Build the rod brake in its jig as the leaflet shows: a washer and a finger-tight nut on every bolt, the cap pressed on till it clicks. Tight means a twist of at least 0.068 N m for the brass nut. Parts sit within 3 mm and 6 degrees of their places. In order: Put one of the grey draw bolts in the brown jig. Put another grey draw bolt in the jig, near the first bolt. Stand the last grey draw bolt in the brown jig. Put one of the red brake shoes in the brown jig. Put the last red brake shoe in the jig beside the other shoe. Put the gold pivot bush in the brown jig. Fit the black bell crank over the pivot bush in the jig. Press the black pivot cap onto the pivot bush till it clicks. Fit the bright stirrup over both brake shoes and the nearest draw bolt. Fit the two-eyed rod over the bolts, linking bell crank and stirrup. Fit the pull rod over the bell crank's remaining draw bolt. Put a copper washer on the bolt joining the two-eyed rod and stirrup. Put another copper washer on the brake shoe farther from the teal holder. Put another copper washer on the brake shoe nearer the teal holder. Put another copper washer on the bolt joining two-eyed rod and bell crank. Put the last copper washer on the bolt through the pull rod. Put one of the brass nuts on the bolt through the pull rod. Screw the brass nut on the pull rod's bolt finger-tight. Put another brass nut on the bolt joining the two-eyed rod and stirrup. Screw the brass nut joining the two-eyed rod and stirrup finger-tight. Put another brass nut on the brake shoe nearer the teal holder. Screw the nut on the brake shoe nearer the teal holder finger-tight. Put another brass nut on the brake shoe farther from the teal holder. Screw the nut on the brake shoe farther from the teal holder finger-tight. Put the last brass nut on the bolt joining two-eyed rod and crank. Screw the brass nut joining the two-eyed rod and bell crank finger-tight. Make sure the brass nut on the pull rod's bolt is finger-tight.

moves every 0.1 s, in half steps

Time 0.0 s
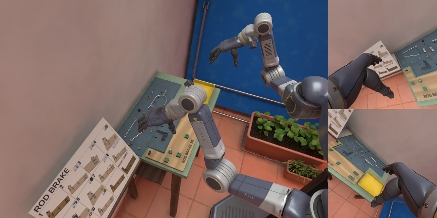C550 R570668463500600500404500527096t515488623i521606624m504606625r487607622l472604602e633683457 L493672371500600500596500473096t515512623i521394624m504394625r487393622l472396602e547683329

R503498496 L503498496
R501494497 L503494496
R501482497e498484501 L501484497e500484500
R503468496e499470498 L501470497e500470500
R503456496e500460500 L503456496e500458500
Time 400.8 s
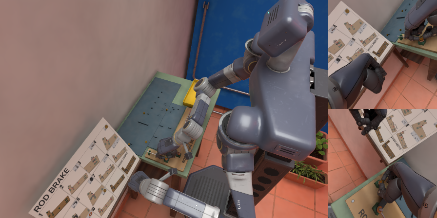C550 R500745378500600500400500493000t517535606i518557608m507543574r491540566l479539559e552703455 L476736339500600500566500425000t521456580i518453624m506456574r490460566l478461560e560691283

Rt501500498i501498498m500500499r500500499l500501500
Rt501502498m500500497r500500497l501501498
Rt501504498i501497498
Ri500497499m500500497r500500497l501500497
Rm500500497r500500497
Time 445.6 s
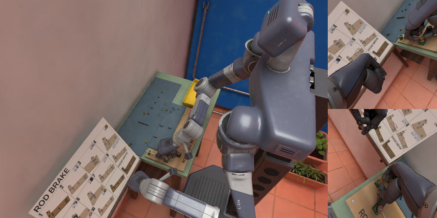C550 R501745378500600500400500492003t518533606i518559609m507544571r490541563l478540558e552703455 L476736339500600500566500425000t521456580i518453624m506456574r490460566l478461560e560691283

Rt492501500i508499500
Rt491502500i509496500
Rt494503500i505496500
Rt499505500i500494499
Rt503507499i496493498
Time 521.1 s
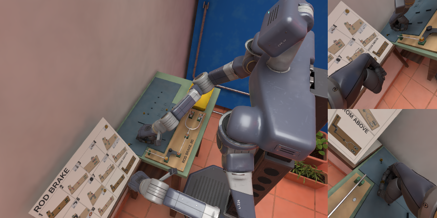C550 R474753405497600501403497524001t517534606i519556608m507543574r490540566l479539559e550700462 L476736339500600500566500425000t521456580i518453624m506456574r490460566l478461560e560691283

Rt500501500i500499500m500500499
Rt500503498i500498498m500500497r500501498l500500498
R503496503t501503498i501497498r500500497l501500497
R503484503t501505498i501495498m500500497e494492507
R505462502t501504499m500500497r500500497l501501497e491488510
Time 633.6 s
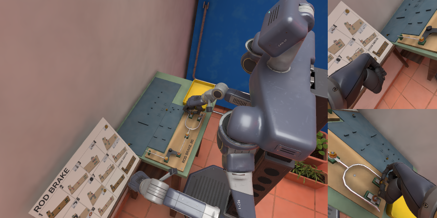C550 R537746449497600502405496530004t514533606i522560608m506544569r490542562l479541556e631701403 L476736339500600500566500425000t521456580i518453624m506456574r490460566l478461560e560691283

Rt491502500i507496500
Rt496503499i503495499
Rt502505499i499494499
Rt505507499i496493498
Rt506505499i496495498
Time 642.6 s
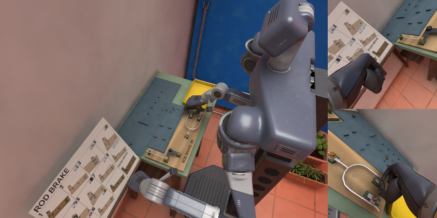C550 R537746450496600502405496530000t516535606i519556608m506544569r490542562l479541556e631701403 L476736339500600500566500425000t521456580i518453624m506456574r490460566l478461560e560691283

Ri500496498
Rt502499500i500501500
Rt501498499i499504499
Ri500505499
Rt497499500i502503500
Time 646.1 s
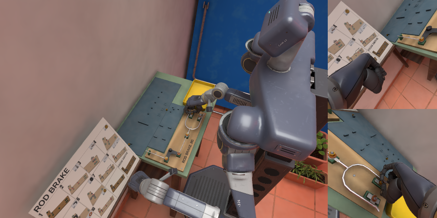C550 R537746450496600502405496530000t511536607i524554608m506544569r490542562l479541556e631701403 L476735339500600500566500425000t521456580i518453624m506456574r490460566l478461560e560691283

Rt506504497i496497497
Rt506504497
Rt506505497
Ri499496498
Rt504505498
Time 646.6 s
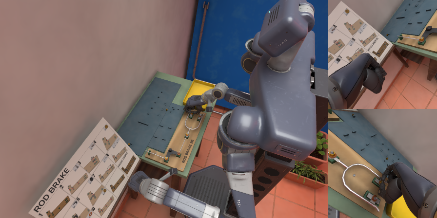C550 R537746450497600502405496530000t517535606i519556608m506544569r490542562l479541556e631701403 L476735339500600500566500425000t521456580i518453624m506456574r490460566l478461560e560691283

Rt502499500i499502500
Rt502498499i499505499
Rt500497499
Rt497499500i503503500
Rt492500500i507499500
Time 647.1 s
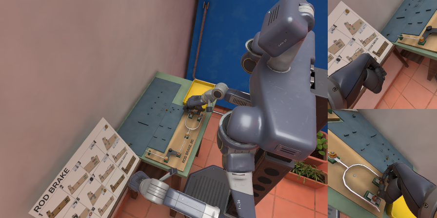C550 R537746449497600502405496530005t517533605i520561608m506544569r490542562l479541556e631701403 L476736339500600500566500425000t521456580i518453624m506456574r490460566l478461560e560691283

Rt490502500i509497500
Rt492503500i506496500
Rt497504500i501495499
Rt502506500i497493499
Rt505507499i495493498
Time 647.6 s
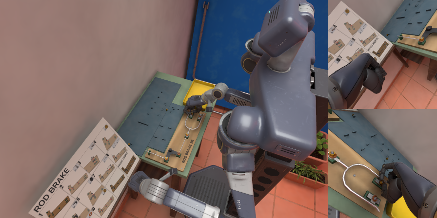C550 R537746449497600502405496530000t509538606i526553607m506544569r490542562l479541556e631701403 L476735339500600500566500425000t521456580i518453624m506456574r490460566l478461560e560691283

Rt506504499
hold
R501502502i498496498
Rt505504497
Rt506504497i497496497
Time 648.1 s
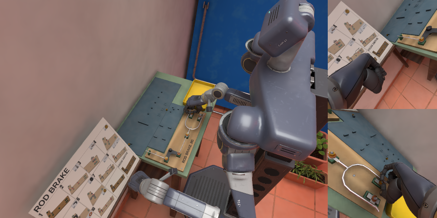C550 R537746450496600502405496530000t511536607i524554608m506544569r490542562l479541556e631701403 L476735339500600500566500425000t521456580i518453624m506456574r490460566l478461560e560691283

hold
R502502499t506505497i497496497
Ri498496498
Rt505505498
Rt502500500i499501500
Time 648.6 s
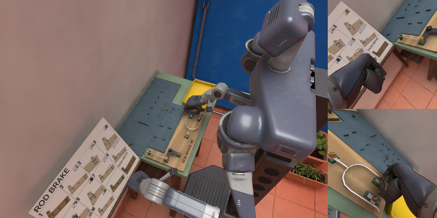C550 R537746450496600502405496530000t517535606i519556608m506544569r490542562l479541556e631701403 L476735339500600500566500425000t521456580i518453624m506456574r490460566l478461560e560691283

Rt502499499i499504499
Rt501498499i499505499
Rt499498500i502504500
Rt494499500i505501500
Rt490501500i508498500
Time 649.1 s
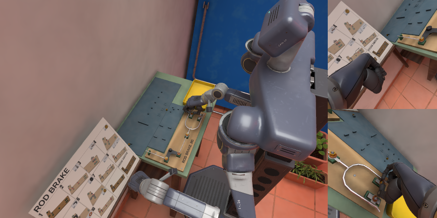C550 R537747449497600502405496530005t515533605i522561608m506544569r490542562l479541556e631701403 L476736339500600500566500425000t521456580i518453624m506456574r490460566l478461560e560691283

Rt491502500i508496500
Rt495503500i504495500
Rt501505500i499494499
Rt505507499i496493498
Rt506506499i496494498
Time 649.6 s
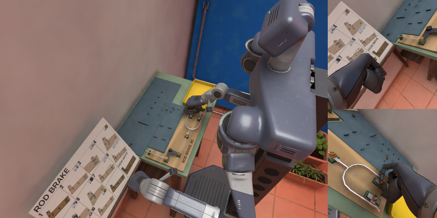C550 R537746450497600502405496530000t509537606i526553607m506544569r490542562l479541556e631701403 L476735339500600500566500425000t521456580i518453624m506456574r490460566l478461560e560691283

hold
Rt505504498i497497498
Rt505504498
Rt506504497i496497497
Rt506504497
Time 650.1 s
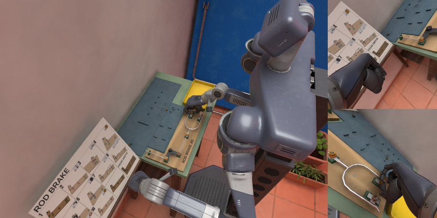C550 R537746450497600502405496530000t513536606i522555608m506544569r490542562l479541556e631701403 L476735339500600500566500425000t521456580i518453624m506456574r490460566l478461560e560691283

Rt506504497i496496497
Rt505505498
Rt505505498i499496498
Rt502500500i499500500
Rt502499499i500503500
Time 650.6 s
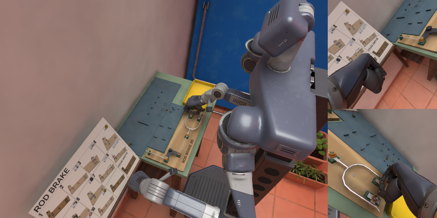C550 R537746450496600502405496530001t517535606i518556608m506544569r490542562l479541556e631701403 L476735339500600500566500425000t521456580i518453624m506456574r490460566l478461560e560691283

Rt501498499i499505500
Rt500498499i501504499
Rt496499500i504502500
Rt492501500i508499500
Rt490502500i508496500
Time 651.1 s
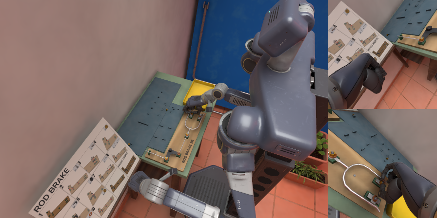C550 R537746449497600502405496530004t513533606i524560608m506544569r490542562l479541556e631701403 L476736339500600500566500425000t521456580i518453624m506456574r490460566l478461560e560691283

Rt493503500
Rt498504500i500495499
Rt503506499i497494498
Rt505507499i495493498
Rt505505499i497495499
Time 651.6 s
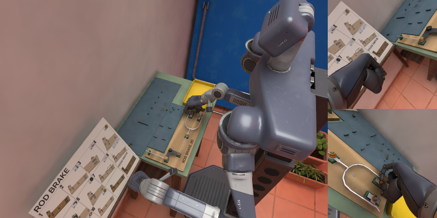C550 R537746449496600502405496530000t509537606i525554608m506544569r490542562l479541556e631701403 L476735339500600500566500425000t521456580i518453624m506456574r490460566l478461560e560691283

Rt505504499
Rt506504498i498496498
Ri497497497
Rt506504497i496497497
Rt506504497
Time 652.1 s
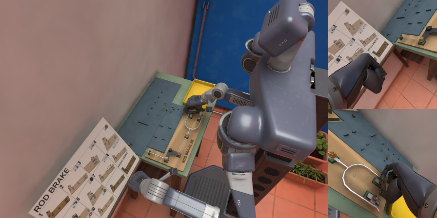C550 R537746450497600502405496530000t513536607i522555608m506544569r490542562l479541556e631701403 L476735339500600500566500425000t521456580i518453624m506456574r490460566l478461560e560691283

Rt506504497i497496497
hold
Rt504505498i499496498
Rt502500500i500501500
Rt501498500i499504500
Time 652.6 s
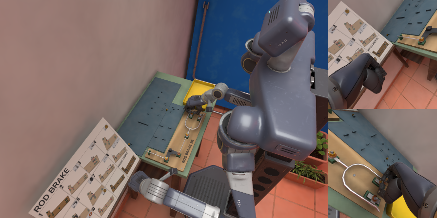C550 R537746450497600502405496530001t518535606i519557608m506544569r490542562l479541556e631701403 L476735339500600500566500425000t521456580i518453624m506456574r490460566l478461560e560691283

Ri500505500
Rt497499499i502503499
Rt493500500i506500500
Rt490501500i508497500
Rt492502500i507496500
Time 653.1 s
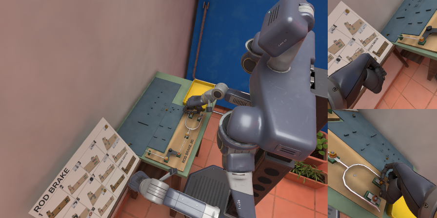C550 R537746449497600502405496530003t512534606i524559608m506544569r490542562l479541556e631701403 L476736339500600500566500425000t521456580i518453624m506456574r490460566l478461560e560691283

Rt497503500i503495500
Rt502505499i499494499
Rt505507499i496493498
Rt505505499i496495498
Rt505504499
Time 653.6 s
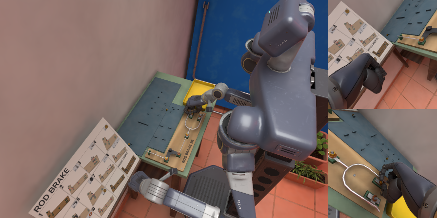C550 R537746449496600502405496530000t510537606i525553608m506544569r490542562l479541556e631701403 L477735339500600500566500425000t521456580i518453624m506456574r490460566l478461560e560691283

Ri497497498
Rt505504498
Rt506504497i497497497
Rt506504497i496497497
Rt506504497
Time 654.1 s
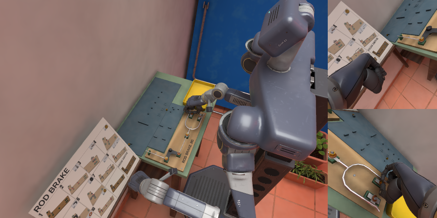C550 R537746449497600502405496530000t514536606i521556608m506544569r490542562l479541556e631701403 L476735339500600500566500425000t521456580i518453624m506456574r490460566l478461560e560691283

Rt505505497
hold
Rt502500500i499500500
Rt502499500i499503500
Rt502498500i499505500
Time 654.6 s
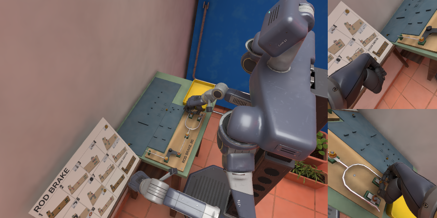C550 R537746449497600502405496530002t518534606i518558608m506544569r490542562l479541556e631701403 L476735339500600500566500425000t521456580i518453624m506456574r490460566l478461560e560691283

Rt499498499i501504499
Rt495499500i505502500
Rt491501500i508498500
Rt490502500i508496500
Rt494503500i504495500
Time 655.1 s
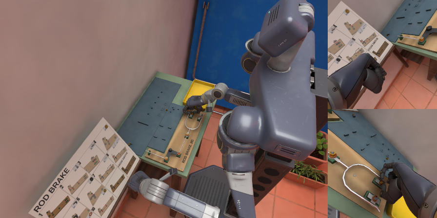C550 R537746449497600502405496530003t510534606i526559608m506544569r490542562l479541556e631701403 L476736339500600500566500425000t521456580i518453624m506456574r490460566l478461560e560691283

Rt500505499i500495499
Rt504506499i496493498
Rt505507499i496493498
Rt505504499i497496499
hold
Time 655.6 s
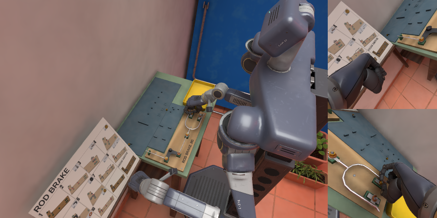C550 R537746449496600502405496530000t509537606i525553608m506544569r490542562l479541556e631701403 L477735339500600500566500425000t521456580i518453624m506456574r490460566l478461560e560691283

Rt506504498i497497498
Ri497497497
Rt506504497i496497497
Rt506504497
Rt506504497i497496497
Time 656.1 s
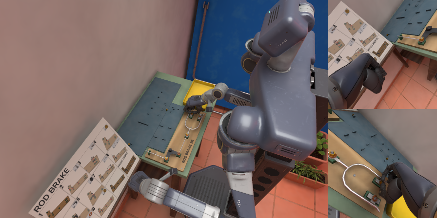C550 R537746449497600502405496530000t515536606i520556608m506544569r490542562l479541556e631701403 L476736339500600500566500425000t521456580i518453624m506456574r490460566l478461560e560691283

Rt505505497
hold
Rt502499500i500502500
Rt502498500i500505500
Rt501497500
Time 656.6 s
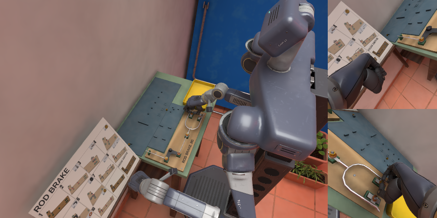C550 R537746449497600502405496530003t518534606i519559608m506544569r490542562l479541556e631701403 L476735339500600500566500425000t521456580i518453624m506456574r490460566l478461560e560691283

Rt497499500i503503500
Rt492500500i506499500
Rt490502500i509497499
Rt492502500i506496499
Rt498504500i502495499
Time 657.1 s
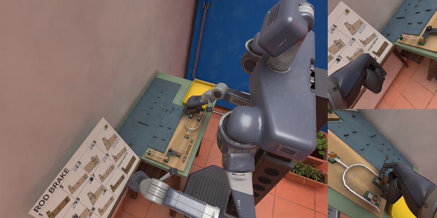C550 R537746449497600502405496530001t508535606i528557607m506544569r490542562l479541556e631701403 L476735339500600500566500425000t521456580i518453624m506456574r490460566l478461560e560691283

Rt502506499i497493499
Rt505507498i495493498
Rt505505499
hold
Rt506504498i498496498
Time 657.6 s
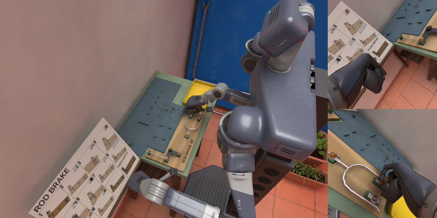C550 R537746449496600502405496530000t509537606i524554608m506544569r490542562l479541556e631701403 L477735339500600500566500425000t521456580i518453624m506456574r490460566l478461560e560691283

Rt506504498i497496498
Rt507504497i497496497
Rt507504497i497496497
Rt507505497i497496497
Rt506505497
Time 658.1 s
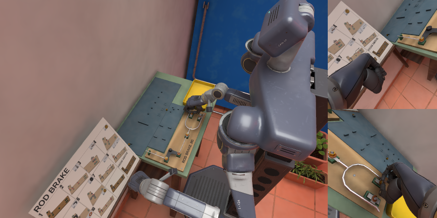C550 R537746450497600502405496530000t514535606i519556608m506544569r490542562l479541556e631701403 L476736339500600500566500425000t521456580i518453624m506456574r490460566l478461560e560691283

hold
Rt504500499i500501499
Rt504499499i500504499
Rt503498499i500505499
Rt499498500i502503500
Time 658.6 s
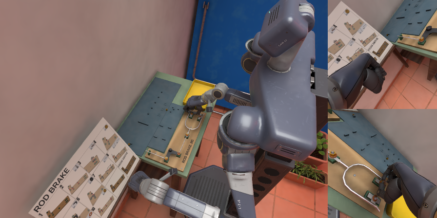C550 R537746449497600502405496530004t519533605i519560607m506544569r490542562l479541556e631701403 L477735339500600500566500425000t521456580i518453624m506456574r490460566l478461560e560691283

Rt494499500i505500500
Rt490501500i508497500
Rt490502500i507496500
Rt495503500i504496500
Rt501505500i499495499
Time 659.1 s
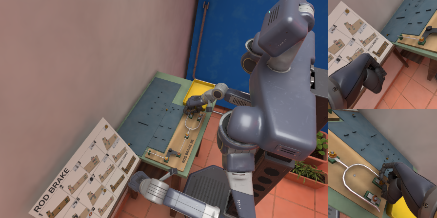C550 R537746449497600502405496530000t508535606i528556607m506544569r490542562l479541556e631701403 L476735339500600500566500425000t521456580i518453624m506456574r490460566l478461560e560691283

Rt505507499i496493498
Rt506506499i496494498
Ri497496499
hold
Ri497497498
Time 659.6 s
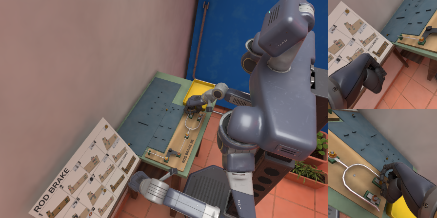C550 R537746449496600502405496530000t510537606i524554608m506544569r490542562l479541556e631701403 L477735339500600500566500425000t521456580i518453624m506456574r490460566l478461560e560691283

Rt505504498
Rt506503498i497497498
hold
Rt506504497
Rt506505497i498496497
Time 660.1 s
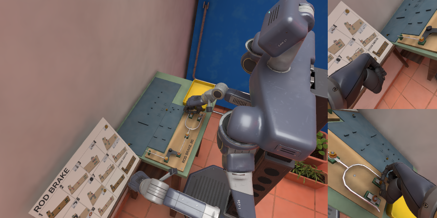C550 R537746449496600502405496530000t513535607i521555608m506544569r490542562l479541556e631701403 L476736339500600500566500425000t521456580i518453624m506456574r490460566l478461560e560691283

Rt504505497
Rt502503498i499498498
Rt501500499i501502499
Rt501498499i502504499
Ri501504500
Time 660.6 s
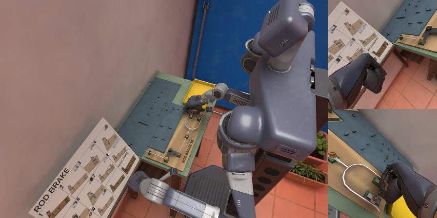C550 R537747450497600502405496530002t515534605i521559607m506544569r490542562l479541556e631701403 L476735339500600500566500425000t521456580i518453624m506456574r490460566l478461560e560691283

Ri499503500
Rt502499500
Ri498501500
Rt499500500i501500500
Rt500499500i499501500m500499503r500500502l500499501
Rt501499501m500499505r500498504l500500502
